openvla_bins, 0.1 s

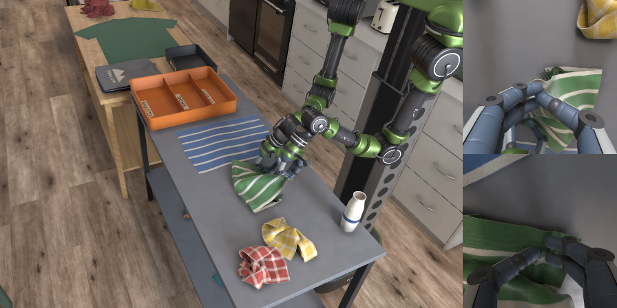R 149 68 1566, -5 75 66, 99 -5 13, 6, tips 0 -9 140, 12 15 143, -12 13 143. L 210 76 1392, -5 75 66, -87 29 -40, 0, tips 0 3 141, 12 -5 144, -12 -6 144. Base. Camera 1083, 5 -75 -65

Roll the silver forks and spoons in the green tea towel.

128 128 128 128 128 128 60 128 130 128 128 126 128 128 126 128 128 128 128 128 128 128 0 128 128 128 128 128 128 128 128 128 128 128 128
